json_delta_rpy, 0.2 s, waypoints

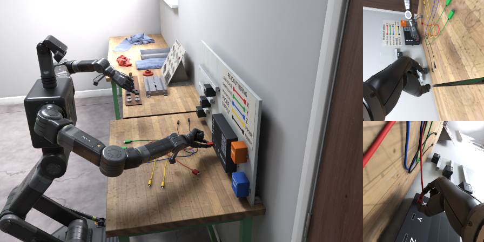R 712 -152 68, 93 1 -36, -1 100 -1, 13, tips 16 27 124, 18 67 126, 7 44 63, -10 43 56, -22 42 51. L 374 325 194, 66 24 -71, -34 94 -1, 19, tips 15 -23 124, 15 -71 125, 6 -43 74, -10 -40 66, -21 -39 60. Base. Camera 375 -1554 908, 13 89 -44, 99 -16 -3

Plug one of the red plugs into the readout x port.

{"right": {"position": {"x": 0.0, "y": 0.2, "z": 0.0}, "grip": 0.17, "thumb": {"thumb_x": -0.9, "thumb_y": -2.9, "thumb_z": 0.0}, "index": {"index_x": -3.0, "index_y": 2.0, "index_z": -1.0}, "middle": {"middle_x": 0.0, "middle_y": 0.0, "middle_z": 7.0}, "ring": {"ring_x": 0.0, "ring_y": -2.0, "ring_z": 7.0}, "little": {"little_x": 1.0, "little_y": -2.0, "little_z": 6.0}}, "left": {"position": {"x": 0.1, "y": 0.0, "z": -0.1}, "grip": 0.20, "thumb": {"thumb_x": 0.0, "thumb_y": 0.3, "thumb_z": 0.0}, "index": {"index_x": -0.1, "index_y": -0.2, "index_z": 0.0}, "middle": {"middle_x": -0.1, "middle_y": 0.0, "middle_z": 0.1}, "little": {"little_x": -0.5, "little_y": 0.0, "little_z": -0.7}}}
